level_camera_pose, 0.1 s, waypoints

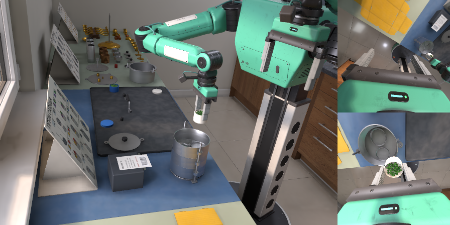R 179 520 1033, 1 100 1, -34 -1 94, 51. L 295 217 667, 0 100 0, -60 -1 80, 110. Base. Camera 1504, 5 46 89, 99 -10 0
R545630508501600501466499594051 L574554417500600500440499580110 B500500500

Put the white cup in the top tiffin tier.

R544634499501600501462500593042 L574554417500600500440500580110
